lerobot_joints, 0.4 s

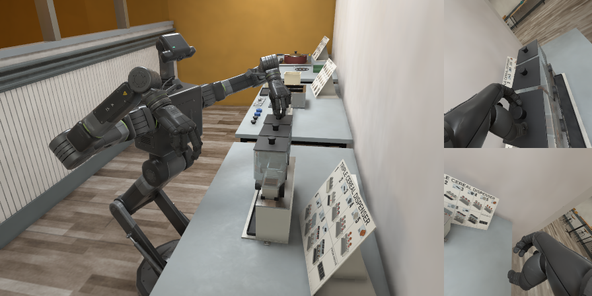R joints 111 75 -66 105 83 -95 30, 440 -399 454, 4 -2 -100, 100 -4 4, 36, tips 15 21 124, 24 73 125, 6 73 125, -10 40 66, -21 39 60. L joints 111 69 -78 120 99 -72 12, 415 222 385, 8 1 -100, -74 67 -5, 36, tips 15 -21 125, 23 -73 125, 7 -73 126, -10 -40 66, -21 -39 59. Torso joints 261. Base. Camera 1002 -1026 831, -53 75 -40, 83 56 -4
{"right_j1.pos": 110.7, "right_j2.pos": 74.7, "right_j3.pos": -65.8, "right_j4.pos": 104.7, "right_j5.pos": 83.4, "right_j6.pos": -94.9, "right_j7.pos": 29.5, "right_grip.pos": 38, "right_thumb_x.pos": 15.2, "right_thumb_y.pos": 21.2, "right_thumb_z.pos": 124.2, "right_index_x.pos": 23.9, "right_index_y.pos": 72.6, "right_index_z.pos": 125.3, "right_middle_x.pos": 6.1, "right_middle_y.pos": 72.6, "right_middle_z.pos": 125.2, "right_ring_x.pos": -10.1, "right_ring_y.pos": 40.0, "right_ring_z.pos": 66.1, "right_little_x.pos": -21.2, "right_little_y.pos": 38.7, "right_little_z.pos": 59.9, "left_j1.pos": 111.1, "left_j2.pos": 69.2, "left_j3.pos": -78.3, "left_j4.pos": 120.1, "left_j5.pos": 98.8, "left_j6.pos": -71.9, "left_j7.pos": 11.5, "left_grip.pos": 38, "left_thumb_x.pos": 14.9, "left_thumb_y.pos": -21.4, "left_thumb_z.pos": 124.7, "left_index_x.pos": 23.5, "left_index_y.pos": -72.9, "left_index_z.pos": 125.4, "left_middle_x.pos": 6.6, "left_middle_y.pos": -72.7, "left_middle_z.pos": 125.6, "left_ring_x.pos": -9.9, "left_ring_y.pos": -40.1, "left_ring_z.pos": 65.7, "left_little_x.pos": -21.1, "left_little_y.pos": -38.8, "left_little_z.pos": 58.7, "t1.pos": 261.2, "forward.pos": 0.0, "left.pos": 0.0, "turn_left.pos": 0.0}

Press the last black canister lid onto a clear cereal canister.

{"right_j1.pos": 110.7, "right_j2.pos": 74.7, "right_j3.pos": -65.9, "right_j4.pos": 104.7, "right_j5.pos": 83.4, "right_j6.pos": -94.8, "right_j7.pos": 29.5, "right_grip.pos": 38, "right_thumb_x.pos": 15.1, "right_thumb_y.pos": 21.4, "right_thumb_z.pos": 124.2, "right_index_x.pos": 23.9, "right_index_y.pos": 73.0, "right_index_z.pos": 125.3, "right_middle_x.pos": 6.1, "right_middle_y.pos": 73.4, "right_middle_z.pos": 125.4, "right_ring_x.pos": -10.2, "right_ring_y.pos": 40.7, "right_ring_z.pos": 65.2, "right_little_x.pos": -21.3, "right_little_y.pos": 39.1, "right_little_z.pos": 59.6, "left_j1.pos": 115.2, "left_j2.pos": 65.7, "left_j3.pos": -74.9, "left_j4.pos": 114.9, "left_j5.pos": 102.8, "left_j6.pos": -78.1, "left_j7.pos": 11.2, "left_grip.pos": 38, "left_thumb_x.pos": 14.9, "left_thumb_y.pos": -21.5, "left_thumb_z.pos": 124.7, "left_index_x.pos": 23.5, "left_index_y.pos": -72.7, "left_index_z.pos": 125.4, "left_middle_x.pos": 6.8, "left_middle_y.pos": -73.3, "left_middle_z.pos": 124.9, "left_ring_x.pos": -9.9, "left_ring_y.pos": -40.2, "left_ring_z.pos": 66.2, "left_little_x.pos": -21.0, "left_little_y.pos": -38.8, "left_little_z.pos": 59.4, "t1.pos": 261.2, "forward.pos": 0.1, "left.pos": -0.1, "turn_left.pos": 0.0}
